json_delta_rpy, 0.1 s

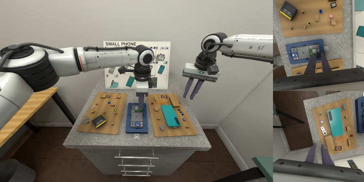R 531 -273 69, 1 1 -100, 36 93 1, 22. L 500 -23 34, 0 0 -100, 100 -2 0, 21. Base. Head 0 40. Camera 153 0 419, 77 0 -64, 0 -100 0

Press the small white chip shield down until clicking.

{}
